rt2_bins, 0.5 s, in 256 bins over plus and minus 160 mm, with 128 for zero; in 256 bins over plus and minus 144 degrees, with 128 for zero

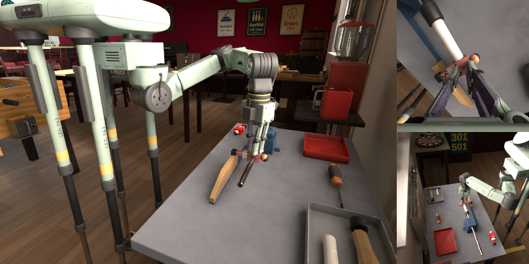R 594 8 877, 0 0 -100, 86 -51 0, 16. Base. Camera 700 -639 1177, -39 85 -36, 91 41 -1

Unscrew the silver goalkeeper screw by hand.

0 126 133 128 128 128 71 222 128 128 128
